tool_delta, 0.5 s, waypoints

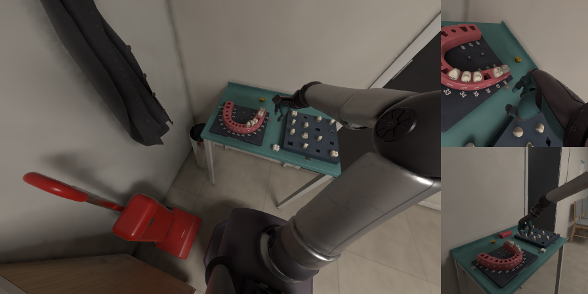R 279 511 523, 0 100 0, -7 0 100, 18, tips 15 24 124, 16 70 126, 6 43 74, -10 41 65, -22 39 58. Base. Camera 1416, 0 83 56, 100 0 0

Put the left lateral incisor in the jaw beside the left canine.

R286502503500500531500t500500500i500500500m500500500r500499501l500500500 B500500500
